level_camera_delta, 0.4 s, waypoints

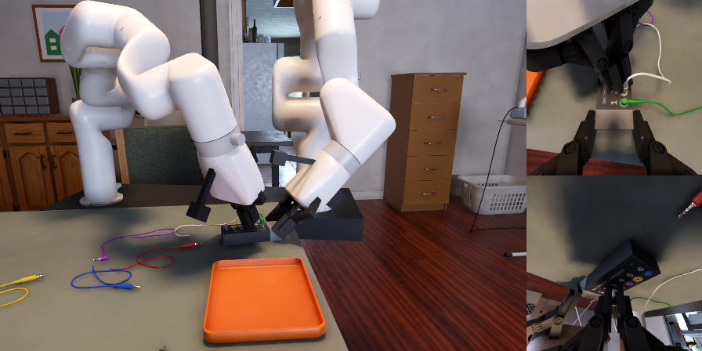R -32 222 614, 26 91 33, -79 0 62, 6. L 33 243 629, -69 70 -15, -21 0 98, 44. Camera 1074, 0 24 97, 100 1 0

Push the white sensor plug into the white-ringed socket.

R500500500500500501510 L501500500499500500490
